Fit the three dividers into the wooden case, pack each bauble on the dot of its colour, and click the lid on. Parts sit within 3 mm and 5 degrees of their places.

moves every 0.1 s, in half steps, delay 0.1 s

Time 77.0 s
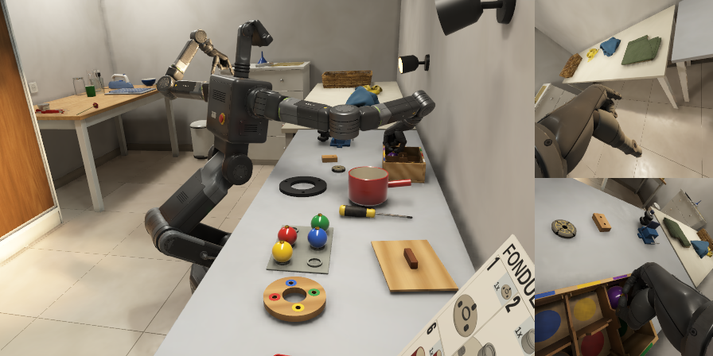C520 R617617614502600497451504587000t518534607i519555608m507544567r490542560l478541555e562573568 L440555800500600500411500454071t514512623i516394624m506457574r490460566l479461560e377563760

R502498501t500499500i500501500 L552514472500508500500t500486500i499511501
R502494501t500498500 L575520456500510500500t500488495i500511500
R503488499i500503500m500500501 L590524448500512500500t500490490i500507498
R501478498t500501500i500503500m500500502r500499503l500500502 L596526444500514500500t501488484i500509490
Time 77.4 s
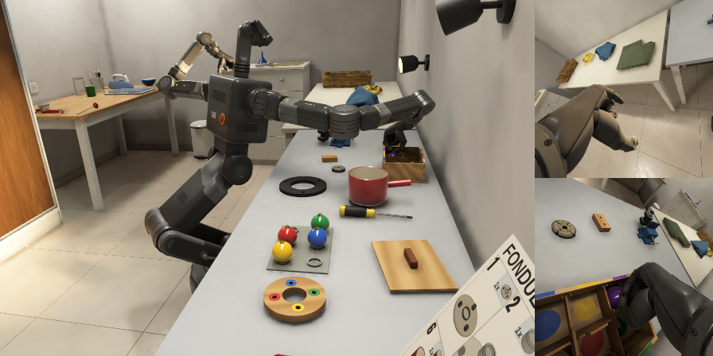C520 R617616614502600497451504587002t518533607i519556608m507544567r490542560l478541555e562573568 L451558794500600500409500459046t515494622i515409625m506457574r490460566l479461560e378563761

R501468498m500499505r500498503 L597526443498514499500t501490487i501512483
R502458501m499499505r500498503 L600528442498514499500t501488492i501510485
R502450501r500500502l500500502 L600528442498514499500t501490497i501509492e547486563
R501432503m500500502r500500502 L600528442500514500500t501489499i501510498e560488574
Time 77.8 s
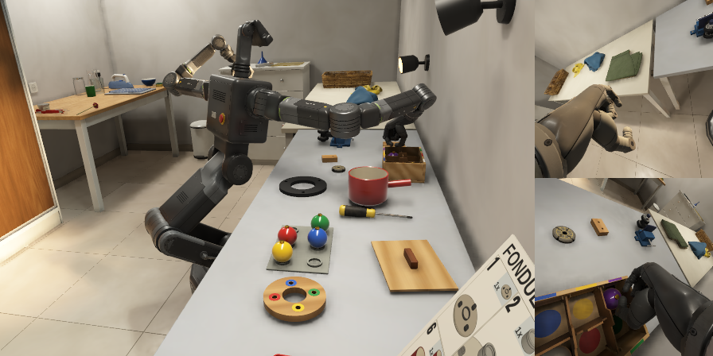C520 R617610614502600497451504587001t518534607i519559608m506543573r490540564l478541557e562572568 L469563782500600500405500467025t516480607i516423609m506457574r490460566l479461560e383561769

R497414501500502500500r500500502 L599526443501514498500i501511500e575490579
R492396498500508500500l501499501 L600528442501514498500t499504499i500501499l500500499e598498587
R486390493502514501500 L598526441499514497500t500502499i500502498m500500498r500500498l500500498
R477394487502524501500e487468485 L597526443498514499500t500503500i500503500m500499500r500500501l500501500
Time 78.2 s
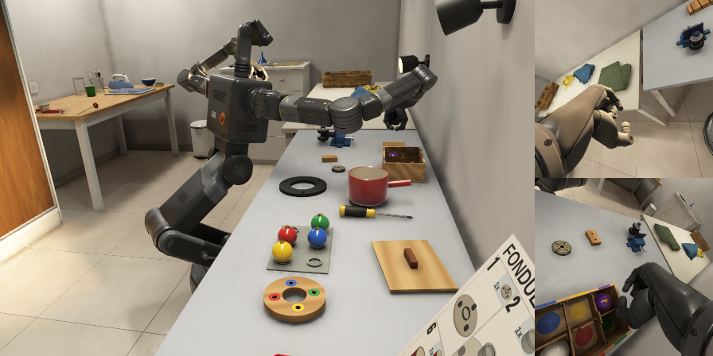C520 R616590614502600497455503589001t518534607i519559608m507543574r490540566l479540559e563566569 L491569769500600501403500478017t516476606i517431607m506457574r490460565l479461559e404560789

R470402483502532501500l500499501 L597526443498514499500t501498501m500500501r500500501l500500501
R465412481502538501500 L598526441500514500500t501496501
R463424480501540503500 L599528439501514498500i500501500e671534541
R463430480502540501500 L599526439501514498500t500500499i500502499
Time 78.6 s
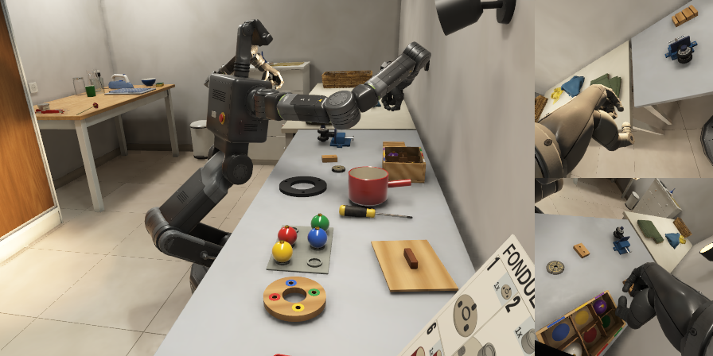C520 R611574611501600498474502596001t518534607i519559608m507543574r490540566l478539559e559563565 L508574760500600500401500486012t517473607i517435608m506457574r490460566l479461560e429565801

R464430483502538501500 L596526440500514500500t500498498i501505498m500500498r500500498l500500498
R464430483504538502500 L595526442500516500500t500501500i500501500m500499500r500501500l501500500
R466436483504536502500 L597526443501514498500t500497500i500502500m500500499r500500499l500500499
R471446486502530501500 L597528443501514498500t500499501i499498501m500500501r500500501l500500501
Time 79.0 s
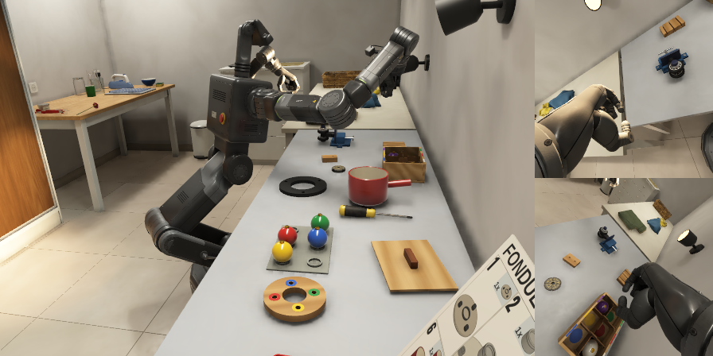C520 R604561607500600499500501600001t518534607i519559608m507543574r490540566l478539560e554561560 L527580748499600500400499496010t517472606i518437607m506456573r490460566l479461559e459570803

R477458489500522500500 L596528440501514498500
R485476495500512500500 L595528442498514499500
R492488498 L597526443499514497500i500499500
L597526443499514497500
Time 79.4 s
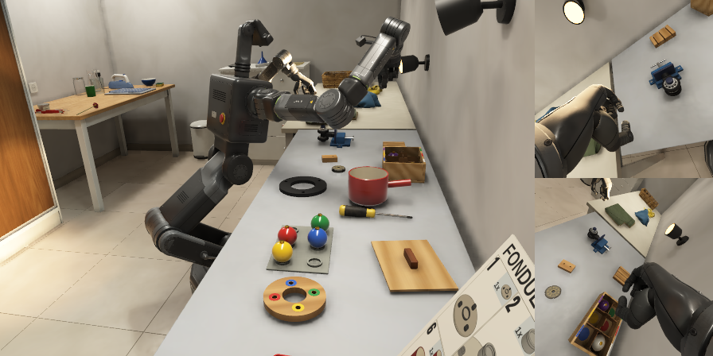C520 R601555605500600500513500599001t518534607i519559608m507543574r490540566l478539560e552560558 L547585736499600500400499505009t517470607i518436608m506457574r490460566l478461560e481574796

L594526443501516498500
L596528444500516500500
L596526444499514497500e570504447
L596526444499514497500
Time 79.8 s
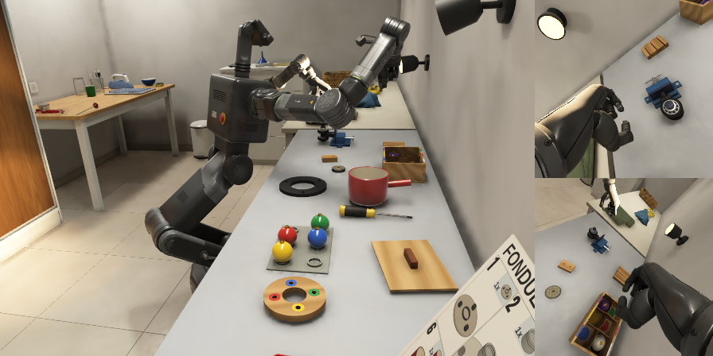C520 R601555605500600500513500599001t518534607i519559608m507543574r490540566l478539560e552560558 L566591725499600500401499515009t517470607i518435608m506457574r490460566l478461560e498577787

L598526445499514497500
L599526443499514497500
L596526444499514497500
L592524447499514497500
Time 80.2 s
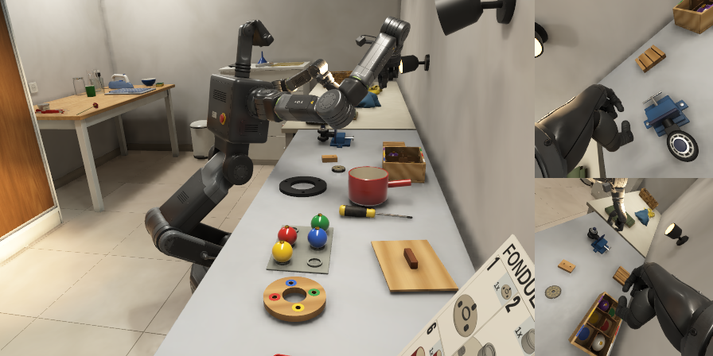C520 R601555605500600500513500599001t518534607i519559608m507543574r490540566l478539560e552560559 L585596713499600500403499524009t517470607i518435608m506457574r490460566l478461560e510577775

L588522452499512497500
L572518462499510497500
L554514471499508497500
L531506486
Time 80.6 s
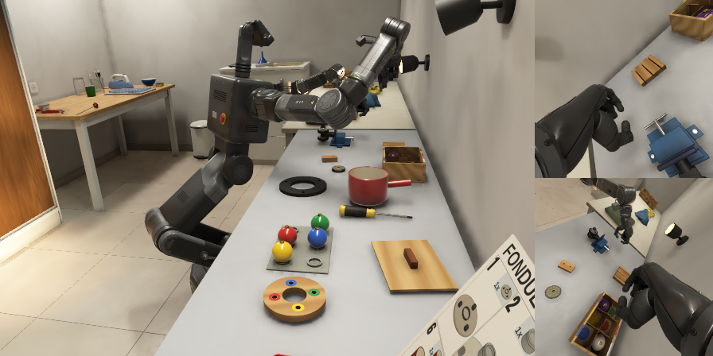C520 R601555605500600500513500599001t518534607i519559608m507543574r490540566l478539560e552560559 L602601703500600500405499532009t517470607i518435608m506457574r490460566l478461560e522577759

hold
L501496503
L496496503500500500500
hold
L497498501
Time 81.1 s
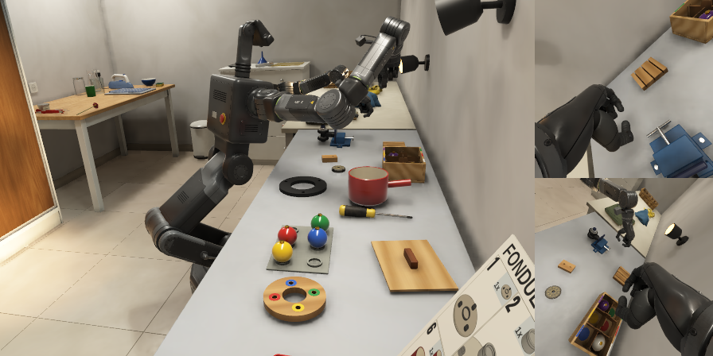C520 R601555605500600500513500599001t518534607i519559608m507543574r490540566l478539560e552560559 L604602702500600500406500533009t517470607i518435608m506457574r490460566l478461560e522577757

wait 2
R494496504 L496496500
hold
R495496502
R496496500
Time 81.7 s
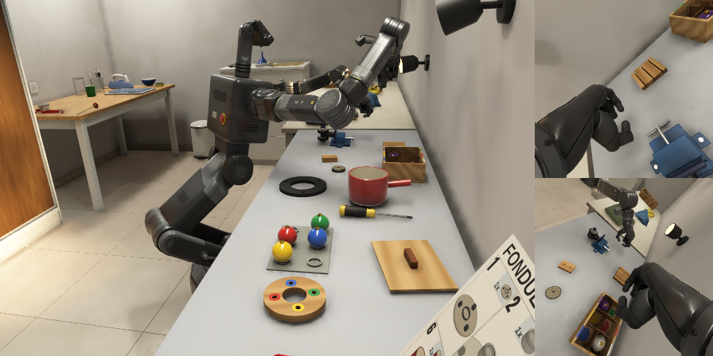C520 R600555605500600500513500599001t518534607i519559608m507543574r490540566l478539560e552560558 L604602702500600500406500533009t517470607i518435608m506457574r490460566l478461560e522577757

hold
hold
B500499498
B498496489
B496490476
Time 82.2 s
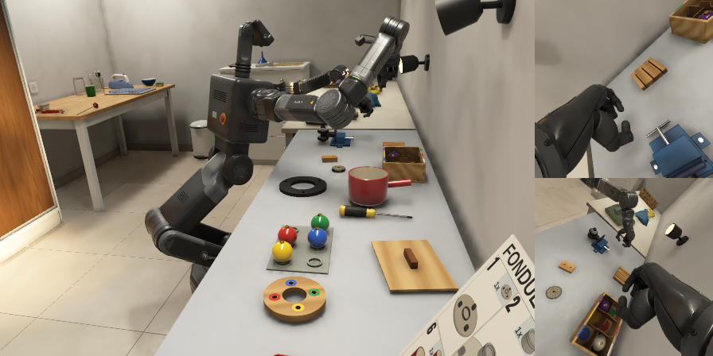C520 R600554604500600500514500599001t518534607i519559608m507543574r490540566l478539560e551560557 L604602700500600500406500534009t517470607i518435608m506457574r490460566l478461560e523577756

L497496496 B493485462
B491480450
B489476439
B487474432
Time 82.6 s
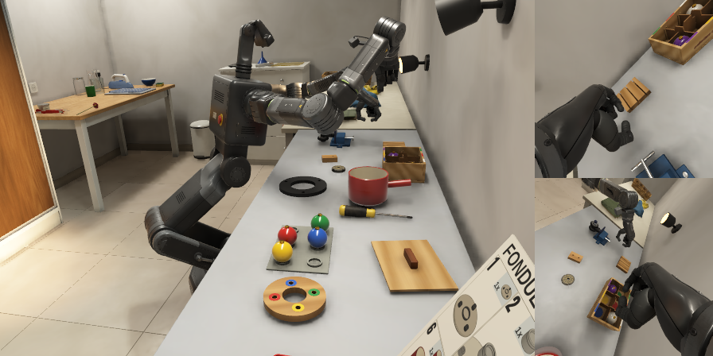C520 R590555575500600500528500596001t518534607i519559608m507543574r490540566l478539560e535560536 L608602671500600500412500547009t517470607i518435608m506457574r490460566l478461560e536577737

B486472427
B486471424
B486471423
B486472426
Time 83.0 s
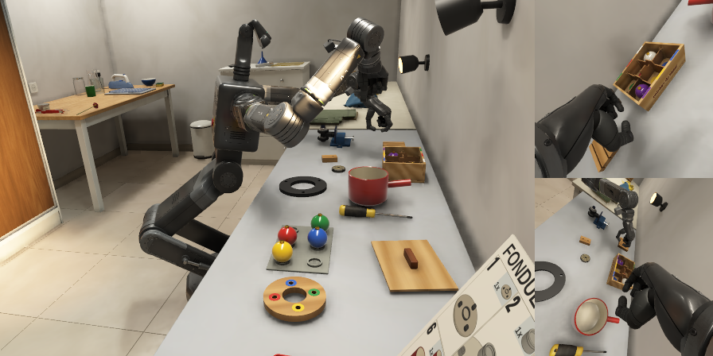C520 R567555535500600500548500587001t518534607i519559608m507543574r490540566l478539560e504560510 L605602624500600500424500565009t517470607i518435608m506457574r490460566l478461560e550577706

B487473431
B488476438
B490480448
B492484458
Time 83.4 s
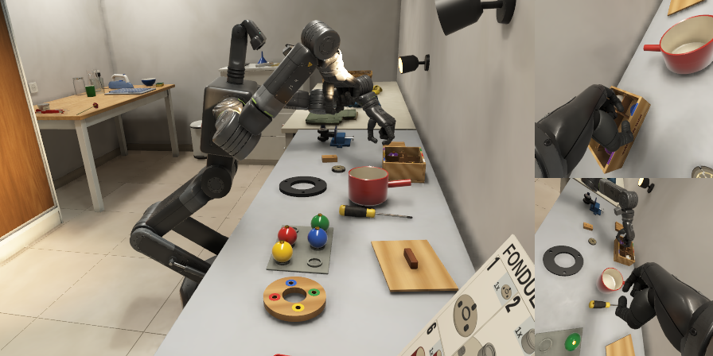C520 R540555506500600500564500577001t518534607i519559608m507543574r490540566l478539560e475560493 L595602586500600500438500578009t517470607i518435608m506457574r490460566l478461560e556577677

B495489472
B498494486
B500497492
B502495487
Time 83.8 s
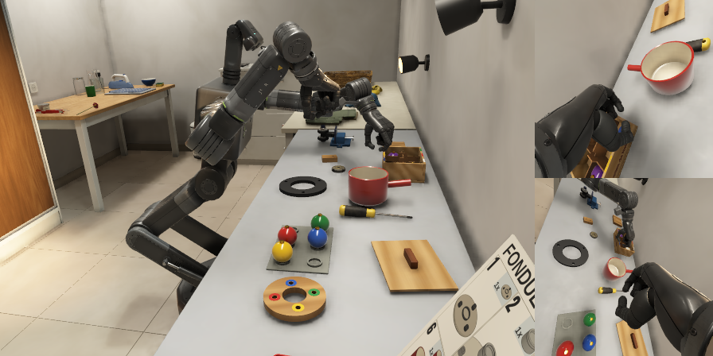C520 R532554499500600500568500573001t518534607i519559608m507543574r490540566l478539560e465560489 L591602575500600500442500582009t517470607i518435608m506457574r490460566l478461560e557577668

B503489474
B503483460
B503478448
B504473439
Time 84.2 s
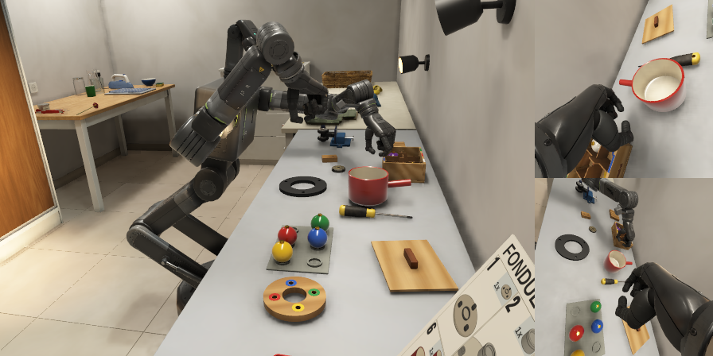C520 R517555484500600500576500565001t518534607i519559608m507543574r490540566l478539560e450560482 L585602554500600500452500587009t517470607i518435608m506457574r490460566l478461560e561577650

B505470431
B505469426
B505468423
B505468425
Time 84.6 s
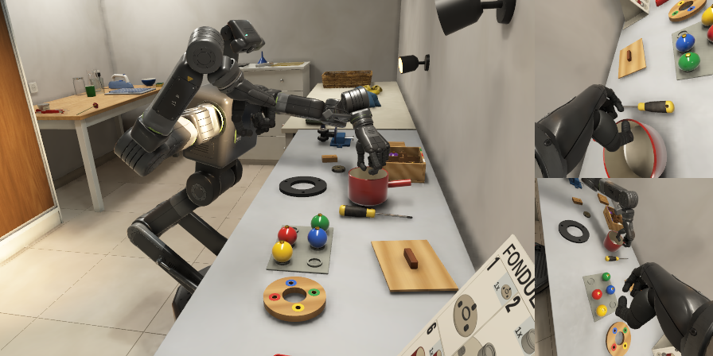C520 R485555461500600500588500548001t518534607i519559608m507543574r490540566l478539560e419560473 L566602515500600500471500596009t517470607i518435608m506457574r490460566l478461560e562577613

B505468426
B505471433
B505474439
B504479449
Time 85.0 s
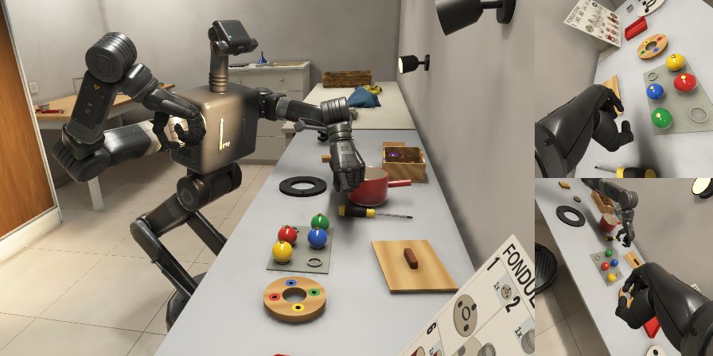C520 R450555445500600500596500529001t518534607i519559608m507543574r490540566l478539560e387560470 L539602481500600500492500600009t517470607i518435608m506457574r490460566l478461560e557577578

B503484461
B502489473
B501495487
hold
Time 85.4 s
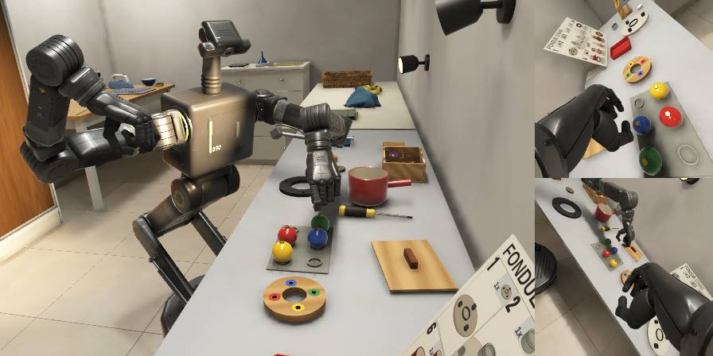C520 R435554441500600500598500521001t518534607i519559608m507543574r490540566l478539560e375560471 L527601469500600500500500600009t517470607i518435608m506457574r490460566l478461560e553577566

hold
L506522505 B500500500
L508546506
L508550506
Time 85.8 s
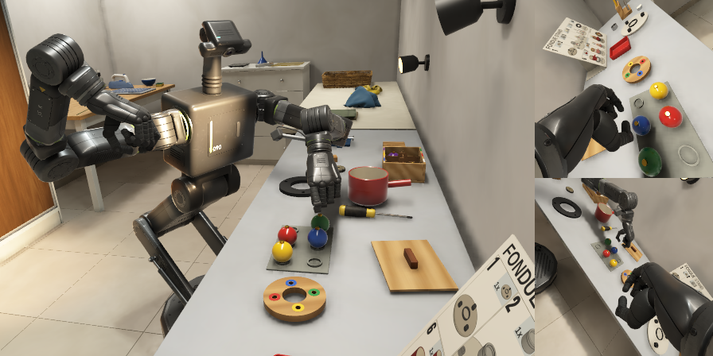C520 R435554441500600500598500521001t518534607i519559608m507543574r490540566l478539560e375560471 L528604470500600500500500600009t517470607i518435608m506457574r490460566l478461560e553578565

L505536504
L503534504
L500540504
L501536503
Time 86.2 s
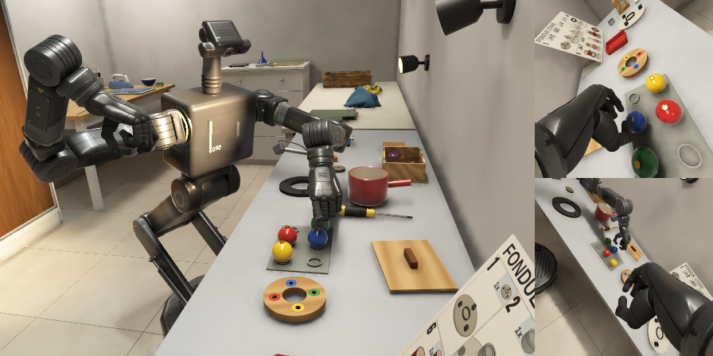C520 R435554441500600500598500520001t518534607i519559608m507543574r490540566l478539560e374560471 L529613470500600500500500600009t517470607i518435608m506457574r490460566l478461560e553583567

L499526502
hold
hold
L498498504
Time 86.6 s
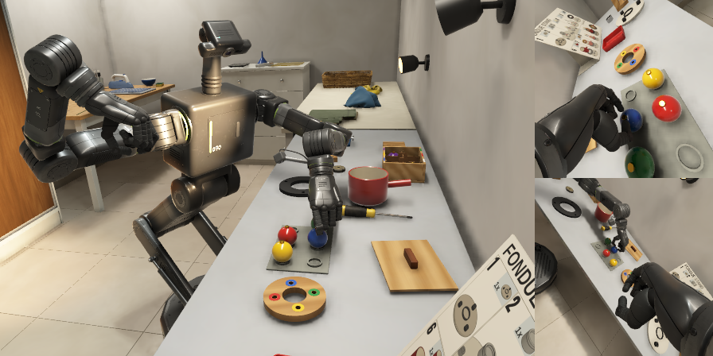C520 R435554441500600500598500520001t518534607i519559608m507543574r490540566l478539560e374560471 L529617470500600500500500600009t517470607i518435608m506457574r490460566l478461560e553586567

hold
hold
Lt500495500i500505500
hold
Li501505500
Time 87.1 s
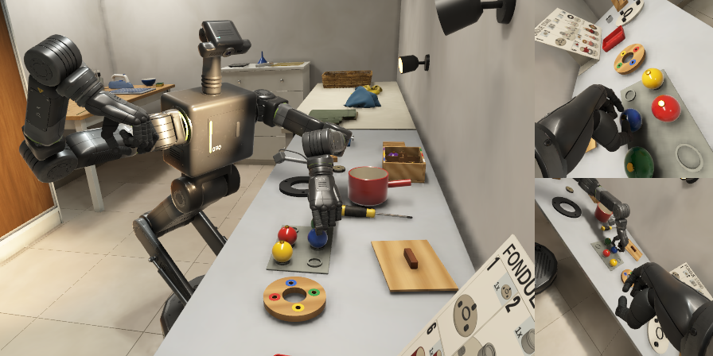C520 R435554441500600500598500520001t518534607i519559608m507543574r490540566l478539560e374560471 L529618470500600500500500600008t517469607i518436608m506457574r490460566l478461560e553586568

Li500505500
Lt500499500i500505500
Lt500498500i500505500
Lt500502500i500501500
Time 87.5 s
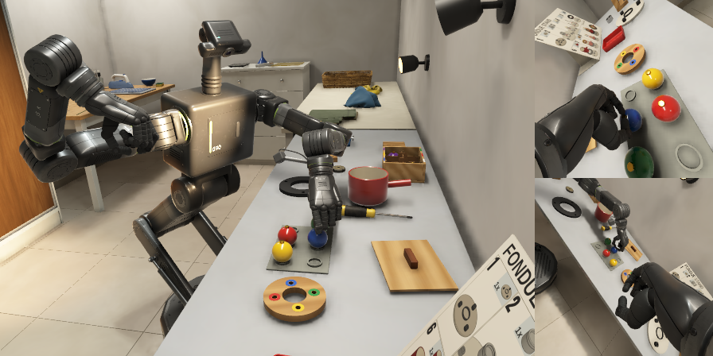C520 R435554441500600500598500520001t518534607i519559608m507543574r490540566l478539560e374560471 L529617470500600500500500600001t517466607i518443608m506457574r490460566l478461560e553586567

Lt500499499i500502499m500500499r500500499l501500499
Lt501497498i501503498m500500497r500500497l501500497
hold
L501494503t501496498i501504498m500500497r500500497l501500497
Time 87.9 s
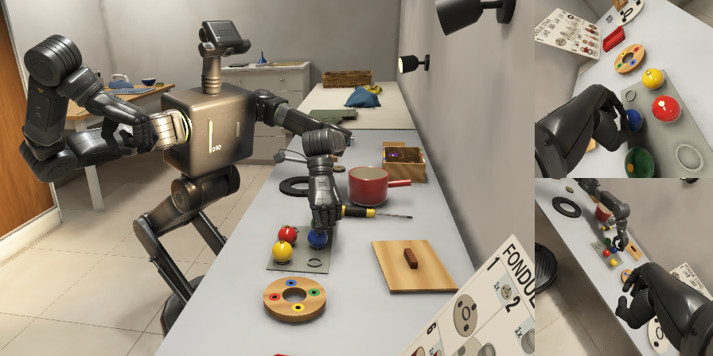C520 R435555441500600500598500520001t518534607i519559608m507543574r490540566l478539560e374560471 L529617470500600500500500600000t517466606i519444608m506457573r490460565l479461559e553586567

L501488503m500500497r500500497
L499480502m500500497r500500497l500500498
L499476502m500500497r500500497l500500498
L499466502
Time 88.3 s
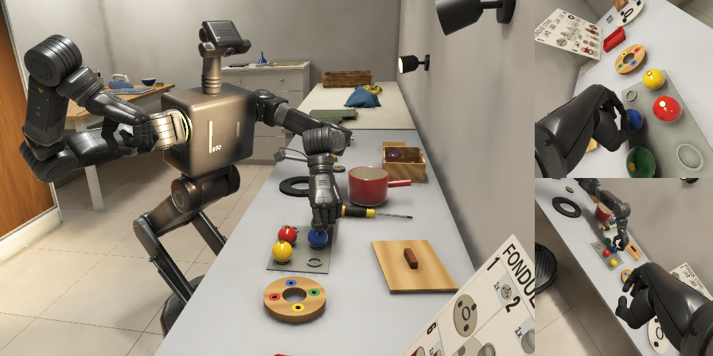C520 R435555441500600500598500520001t518534607i519559608m507543574r490540566l478539560e374560471 L529616470500600500500500600000t518465606i519445608m507457569r490460561l479461555e553586567

L501454503m500500497r500499498l500499498
L500436504
L503418508e504452491
L514408522500506500500m500499499r499499499l500499499e515448505
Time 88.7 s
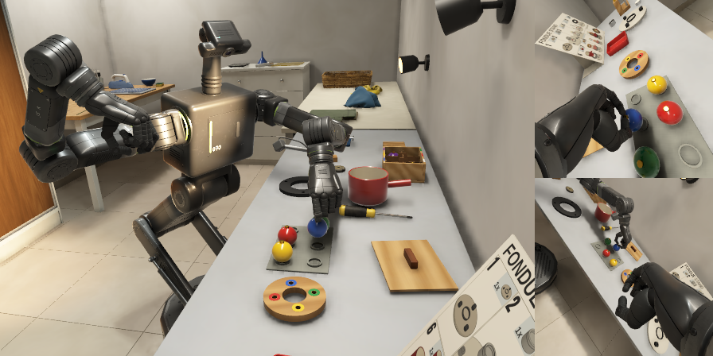C520 R435554441500600500598500520001t518534607i519559608m507543574r490540566l478539560e374560471 L529606470500600500500500600000t518465606i519445608m507456565r491459558l479460553e554579566

L533416547500512500500
L551440574500518500500
L565468591500522500500
L567488599500524500500
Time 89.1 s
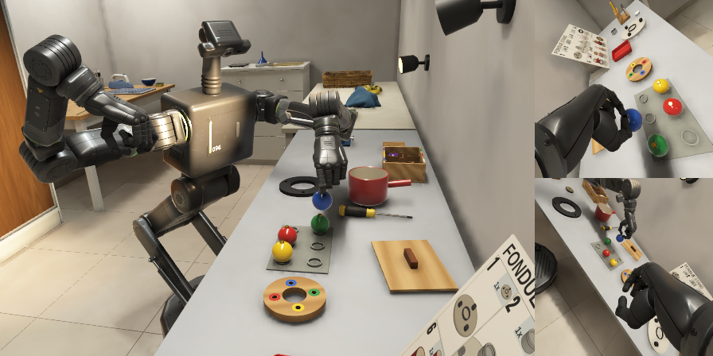C520 R434554441500600500598500520001t518534607i519559608m507543574r490540566l478539560e374560471 L534593477500600500507500600000t518465606i519445608m507456564r490459558l478459552e559574571

L569498600501526503500
L569500600502526501500
L569500600502526501500
L568500602500526500500
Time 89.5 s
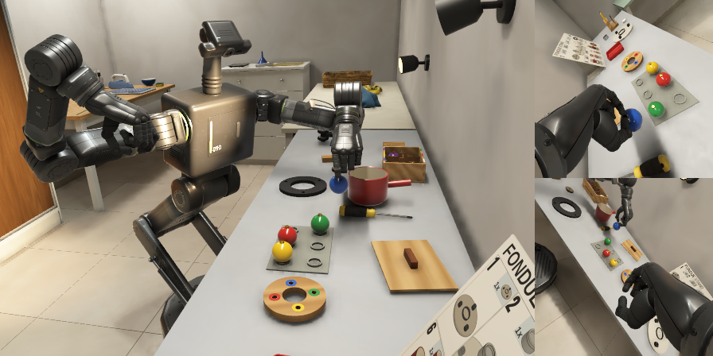C520 R435554441500600500598500520001t518534607i519559608m507543574r490540566l478539560e374560471 L547592496500600500523500597000t518465606i519445608m507456564r490459558l478459552e568578587

L569498600500526500500e525506586
L567498599500524500500
L569498600502524501500
L569500600502526501500
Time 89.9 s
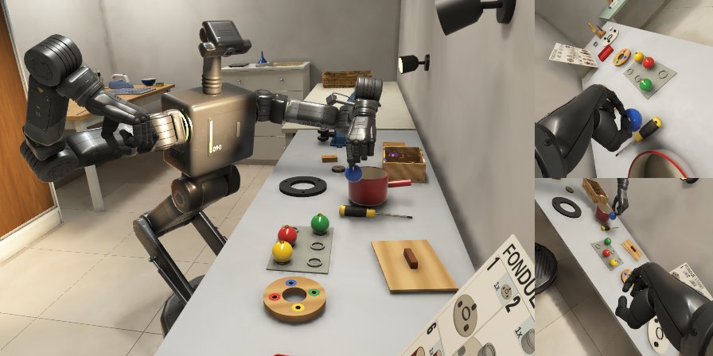C520 R435554441500600500598500521001t518534607i519559608m507543574r490540566l478539560e374560471 L562592518500600499541500591000t518465606i519445608m507456564r490459558l478459552e574581609

L570498598502526501500
L567500599502526501500
L569498600500524500500
L567498599500524500500
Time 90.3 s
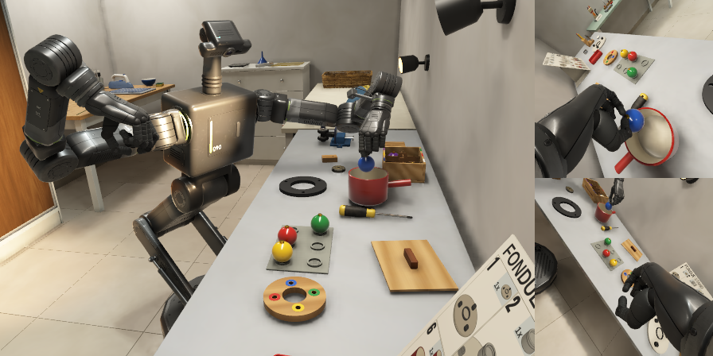C520 R435554441500600500598500520001t518534607i519559608m507543574r490540566l478539560e374560471 L574592534500600500555500584000t518465606i519445608m507456564r490459558l478459552e575581618

L569498600500526500500
L567498599502526501500t500497499r500499500e500484542
L570498598502526501500i500504498e500478538
L570498598501526498500e500464540
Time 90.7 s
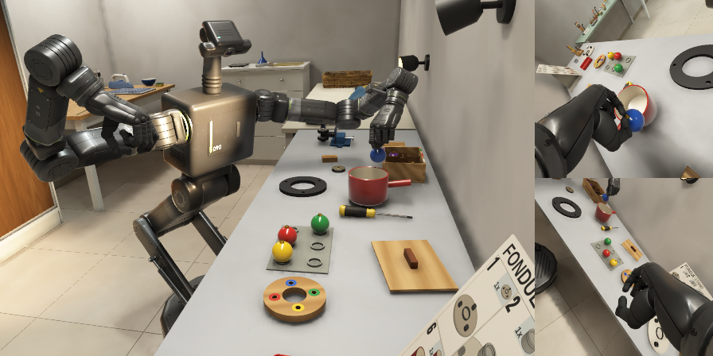C520 R435554441500600500598500520001t518534607i519559608m507543574r490540566l478539560e374560471 L588592553499600499568501573000t518465606i519445607m507456564r490458558l478459552e575580628

L567500599501526498500e499458539
L566498597501524498500i500503499m500500501e499450533
L564498593500524500500t500498499i500502499m500500502r500500501l500500501e501446521
L554508577500520500500l500501502e500458513
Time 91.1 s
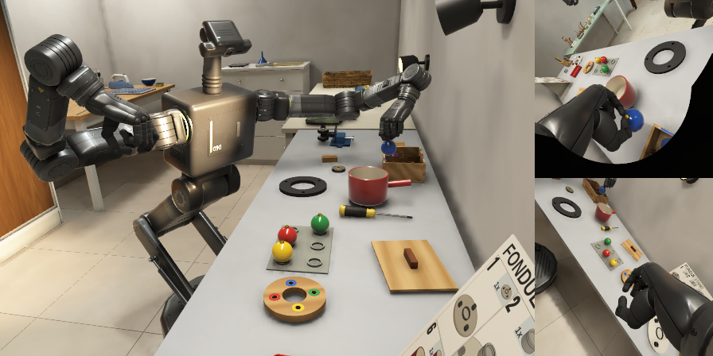C520 R435554441500600500598500520001t518534607i519559608m507543574r490540566l478539560e374560471 L601592572500600500579500561000t518465606i519445608m507456565r490458558l478459552e575572636

L536522553500514500500m500500502r500501502e497480510
L519528529t500497499
L507516512
L500504504
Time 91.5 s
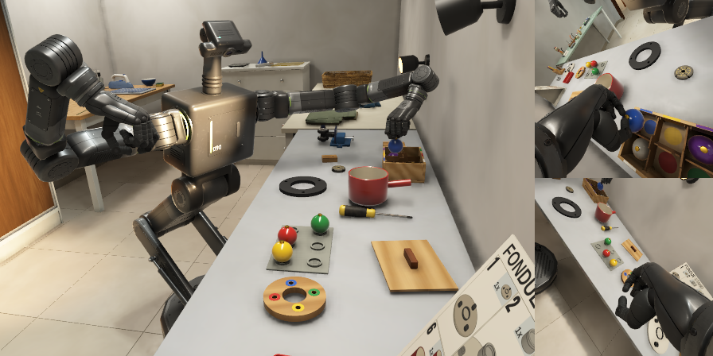C520 R435554441500600500598500520001t518534607i519559608m507543574r490540566l478539560e374560471 L609595583499600500585501552000t518465606i519445608m507456567r490459560l478460554e575567638

L497498501501500498500
hold
L500502500
L499514497502500505500
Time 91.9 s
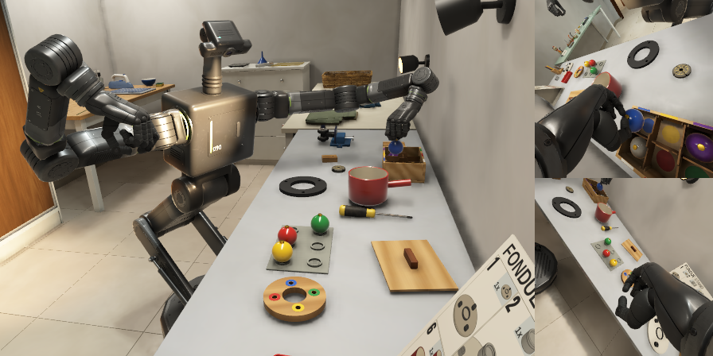C520 R435554441500600500598500520001t518534607i519559608m507543574r490540566l478539560e374560471 L609596584500600500585500552000t517465606i519445608m507456567r490459560l478460554e575567638

L499528493504502511500
L498532495504502511500
L499532497
L499542502
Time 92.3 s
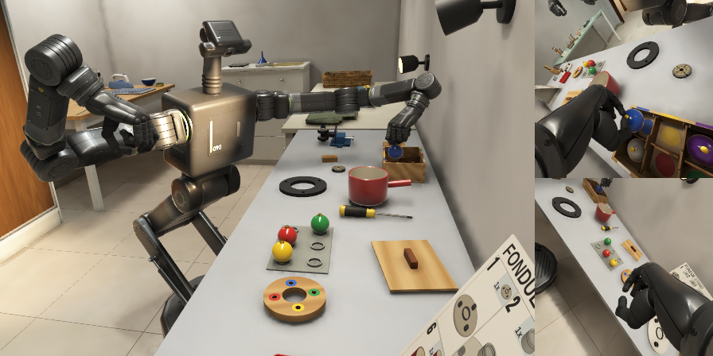C520 R435554441500600500598500520001t518534607i519559608m507543574r490540566l478539560e374560471 L609601583494600502586504552000t517465606i519445608m507456567r490459560l478460554e575570635

L497556501
L499558502
L499552502
L499536502
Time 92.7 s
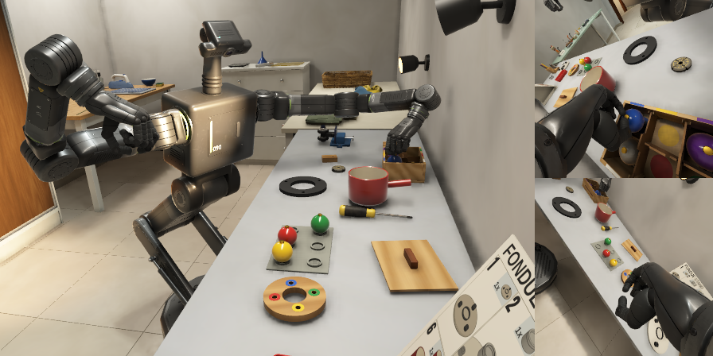C520 R435554441500600500598500520001t518534607i519559608m507543574r490540566l478539560e374560471 L609610583494600502586504552000t517465606i519445608m507456567r490459560l478460554e575573636

L499524502
L499512502
L499506502
hold
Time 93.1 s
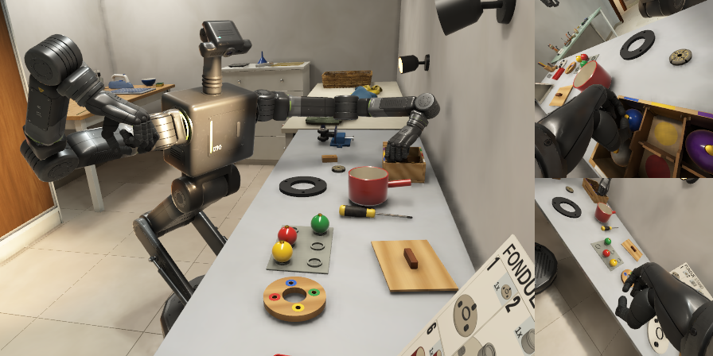C520 R435554441500600500598500520001t518534607i519559608m507543574r490540566l478539560e374560471 L609616583494600502586504552000t517465606i519445608m507456567r490459560l478460554e575576636

hold
Lt500499500i500501500
Lt500500501i500500501
L499496502t500501500i500499500
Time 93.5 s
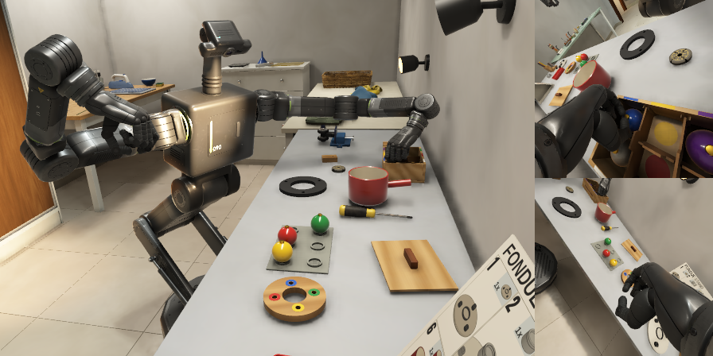C520 R435554441500600500598500520001t518534607i519559608m507543574r490540566l478539560e374560471 L609617583494600502586504552000t517465606i519445608m507456567r490459560l478460554e575576636

L499492502t500502500i500498500
L501482503t500501500i500496500m500500502r500500502l500500502
L501472503t500499500r500501503l501501503
L499460502t500499500m500501505r500501504l501501504
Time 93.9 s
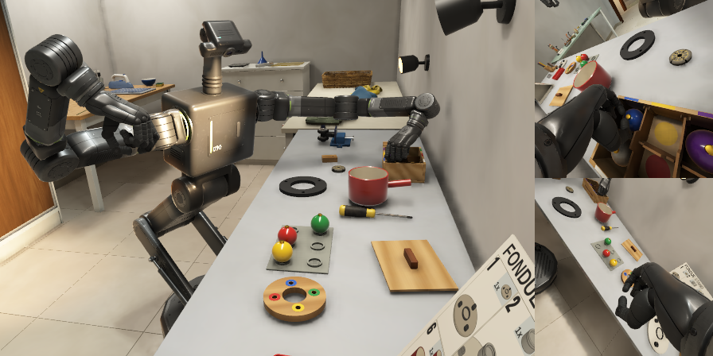C520 R435554441500600500598500520001t518534607i519559608m507543574r490540566l478539560e374560471 L609615583494600502586504552002t517466607i519442608m507456568r490459561l478460555e575575636

L498452499500498500500m500501505r500501503e504476497
L486446487500492500500r500500502
L470444465500482500500r500500502l500500501
L450456442500474500500l500500501
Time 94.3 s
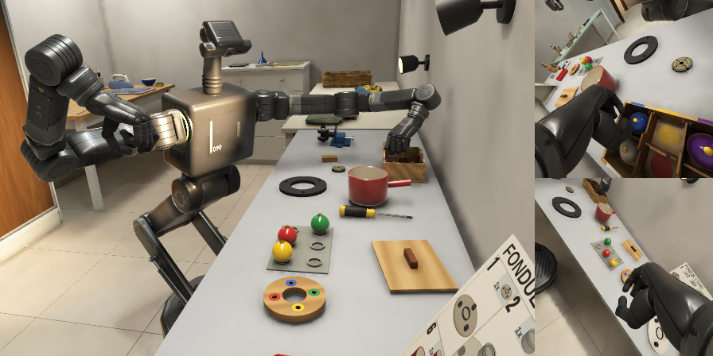C520 R435554441500600500598500520001t518534607i519559608m507543574r490540566l478539560e374560471 L608606581494600502584504555001t517465607i519441608m507457573r490460565l479461558e575571637

L437476427501466498500m500500501
L430492419501460498500
L427498416498458499500e495504520
L428498414498458499500e497500510
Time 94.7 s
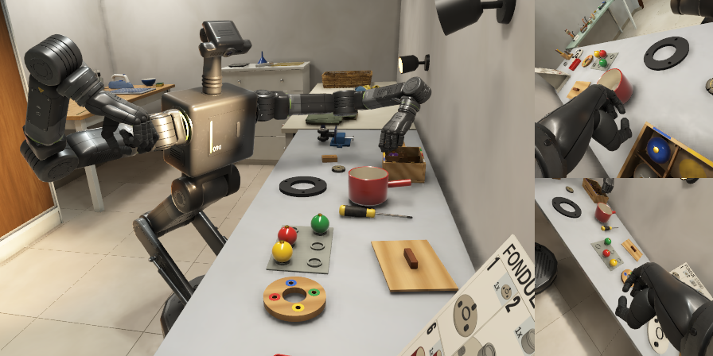C520 R435554441500600500598500520001t518534607i519559608m507543574r490540566l478539560e374560471 L598602569495600502572502570001t517465607i519441608m507457574r490460566l478461559e574572640

L427498416498458499500
L428498414501458498500
L427500413499458497500
L428498414498458499500
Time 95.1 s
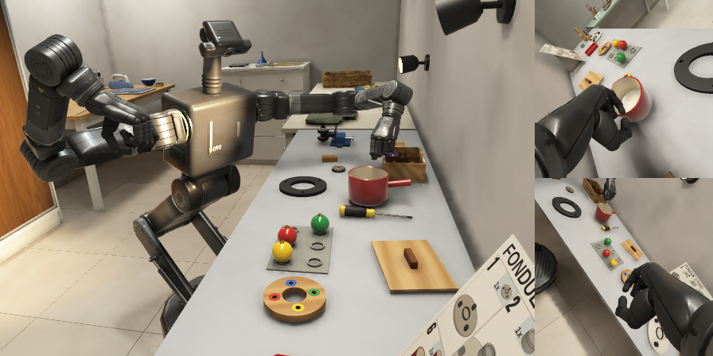C520 R435554441500600500598500520001t518534607i519559608m507543574r490540566l478539560e374560471 L582602550496600501547501589001t517465607i519441608m507457574r490460566l478461559e574572639

L426498415498458499500e508492461
L427498416498458499500e508488451
L429498417499458497500e509486440
L429498417501458498500
